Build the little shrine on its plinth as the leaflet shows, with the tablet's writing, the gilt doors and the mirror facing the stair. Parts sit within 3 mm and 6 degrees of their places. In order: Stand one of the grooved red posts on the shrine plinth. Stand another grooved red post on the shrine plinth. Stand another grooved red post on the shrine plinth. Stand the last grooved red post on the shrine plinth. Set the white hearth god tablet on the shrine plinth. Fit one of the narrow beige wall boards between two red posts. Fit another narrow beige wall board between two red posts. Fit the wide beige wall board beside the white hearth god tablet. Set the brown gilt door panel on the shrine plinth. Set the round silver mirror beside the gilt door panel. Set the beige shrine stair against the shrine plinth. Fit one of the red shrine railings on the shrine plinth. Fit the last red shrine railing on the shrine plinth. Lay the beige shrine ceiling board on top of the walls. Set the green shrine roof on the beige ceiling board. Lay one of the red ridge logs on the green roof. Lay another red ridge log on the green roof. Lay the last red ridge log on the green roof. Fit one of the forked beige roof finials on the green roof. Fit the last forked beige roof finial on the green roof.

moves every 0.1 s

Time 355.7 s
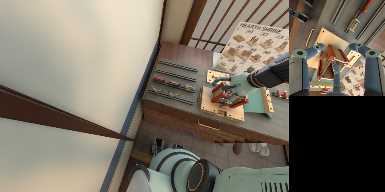C565 R596615313493598519528483595073t500455647i539522647m462523647e562503241

R465531530491500501500
R466535530491500499500
R467535528492501497500
R469533526494502495500
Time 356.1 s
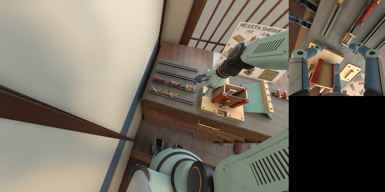C565 R581630325495600505529497596073t500455647i539522647m462523647e565509259

R476526520496501496500
R484518512498501497500
R493509505
hold
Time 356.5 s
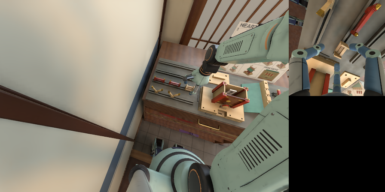C565 R574638331500600500530500595073t500455647i539522647m462523647e563514269

R500500500500500500500
hold
hold
R500507500
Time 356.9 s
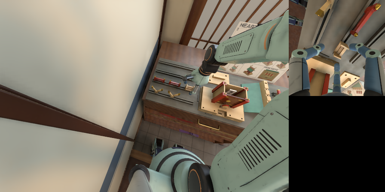C565 R574638331500600500530500595073t500455647i539522647m462523647e563514269

R500512499500500501500
R500513500
R500512500
hold
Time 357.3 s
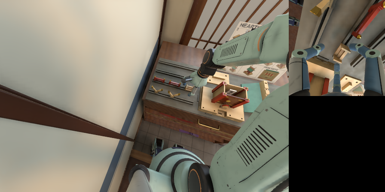C565 R574644331499600500530500595073t500455647i539522647m462523647e564517272

R500502500
hold
hold
Ri495497501m505497500
hold
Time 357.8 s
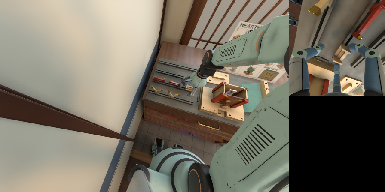C565 R574644331499600500530500595071t500455647i537521647m463522647e564517272

Rm505497500
Ri495497500m505497500
Ri494497500m505497500
Ri494497500m505497500
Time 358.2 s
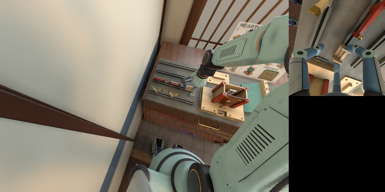C565 R574644331499600500530500595063t500455647i532518648m468518647e564517272

Ri494497499m505497500
Ri493497499
Rm505498499
hold
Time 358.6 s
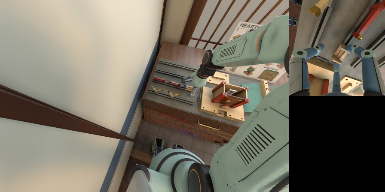C565 R574644331499600500530500595061t500455647i531517648m469517648e564517272

hold
R500493499
R502484498
R510476490500500499500
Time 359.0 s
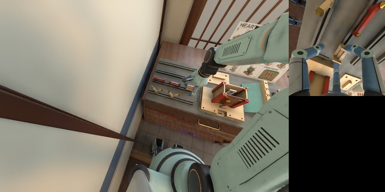C565 R575639330499600501530500595061t500455647i531516648m468516648e564515270

R518469481499500498500
R523465475499500497500
R525463473500500497500
R526463472499500497500
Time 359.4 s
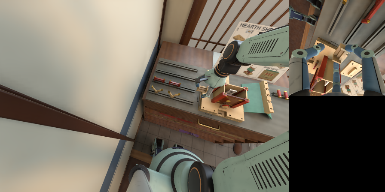C565 R585624319503600501530498595061t500455647i531516648m468516648e563507255

R526463472498501497500
R528464471498501496500
R529468470499500496500
R530486468498500497500
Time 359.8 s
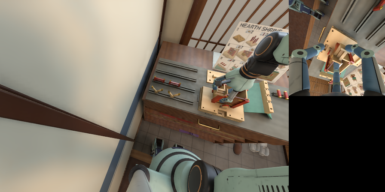C565 R596611308507600500531498595061t500455647i531516648m468516648e560502240

R531507467498500497500
R528528473498500497500
R523541477498500497500
R520547479498500497500
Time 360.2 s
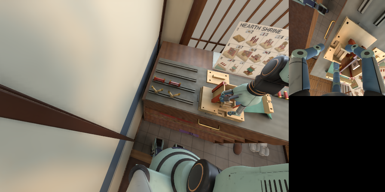C565 R609623294511599497531499595061t500455647i531516648m468516648e562503241

R517544481
R512534487499500498500
R507524492
R503512497
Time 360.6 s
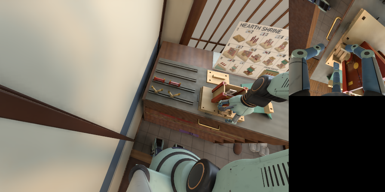C565 R614636289513599496531500595061t500455647i531516648m468516648e569506249

R500504499
hold
hold
hold
R500503500499500500500
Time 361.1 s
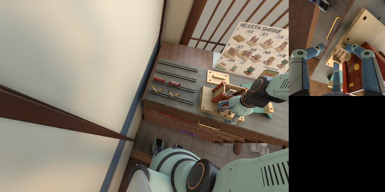C565 R614636289514599496531500595061t500455647i531516648m468516648e569506250

R501507500
R501507500499499500500
R500505500
R499504500500500501500
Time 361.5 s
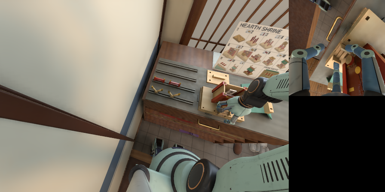C565 R614639289514599495530501595061t500455647i531516648m468516648e571507252

R499504500
R501504500501500504500
R502504500502500506500
R504504500503500508500
